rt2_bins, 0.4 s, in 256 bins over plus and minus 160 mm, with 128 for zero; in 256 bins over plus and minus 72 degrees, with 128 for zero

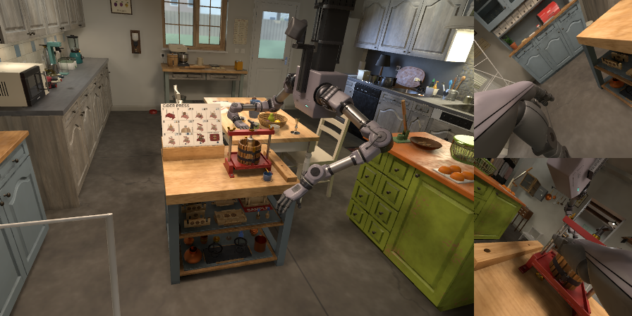R 303 -346 885, -12 41 -91, -29 86 42, 29, tips 55 104 74, 30 143 97, 5 153 102, -20 145 97, -44 122 85. L 331 482 852, 0 0 -100, -100 0 0, 96, tips 15 12 123, 26 -105 124, 5 -106 125, -16 -106 122, -40 -102 103. Base. Camera 935 1502 1653, -27 -86 -43, -96 26 7

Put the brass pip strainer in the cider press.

0 118 129 55 133 129 114 176 128 128 128 128 128 128 128 128 128 128 128 128 128 128 128 128 128 128 128 128 128 0 128 128 128 128 128 128 128 128 128 128 128 128 128 128 128 128 128 128
